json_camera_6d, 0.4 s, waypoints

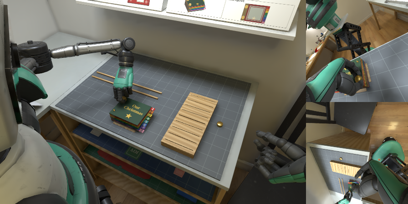R 262 92 492, -42 -53 74, 14 77 63, 6, tips 15 32 124, 15 63 126, 7 44 74, -10 40 66, -21 39 60. L -129 -20 871, 6 71 71, 24 -70 68, 15, tips 19 -33 123, 23 -62 124, 6 -63 124, -9 -40 59, -21 -40 53. Base. Camera 667, -6 -70 -71
{"right": {"position": [0.262, 0.092, 0.492], "rotation": [0.897, -0.367, 0.244, 0.142, 0.765, 0.628], "gripper": 0.006, "thumb": [0.015, 0.032, 0.124], "index": [0.015, 0.063, 0.126], "middle": [0.007, 0.044, 0.074], "ring": [-0.010, 0.040, 0.066], "little": [-0.021, 0.039, 0.060]}, "left": {"position": [-0.129, -0.020, 0.871], "rotation": [-0.969, -0.125, 0.211, 0.237, -0.697, 0.676], "gripper": 0.015, "thumb": [0.019, -0.033, 0.123], "index": [0.023, -0.062, 0.124], "middle": [0.006, -0.063, 0.124], "ring": [-0.009, -0.040, 0.059], "little": [-0.021, -0.040, 0.053]}, "base": [0.000, 0.000, 0.000]}

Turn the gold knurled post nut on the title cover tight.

{"right": {"position": [0.262, 0.092, 0.493], "rotation": [0.898, -0.363, 0.249, 0.135, 0.766, 0.629], "gripper": 0.006, "thumb": [0.015, 0.032, 0.124], "index": [0.015, 0.062, 0.125], "middle": [0.007, 0.044, 0.074], "ring": [-0.010, 0.040, 0.065], "little": [-0.021, 0.039, 0.060]}, "left": {"position": [-0.128, -0.020, 0.870], "rotation": [-0.773, -0.421, 0.474, 0.631, -0.578, 0.517], "gripper": 0.018, "thumb": [0.018, -0.031, 0.123], "index": [0.023, -0.064, 0.124], "middle": [0.006, -0.065, 0.125], "ring": [-0.009, -0.040, 0.060], "little": [-0.021, -0.040, 0.054]}, "base": [0.000, 0.000, 0.000]}
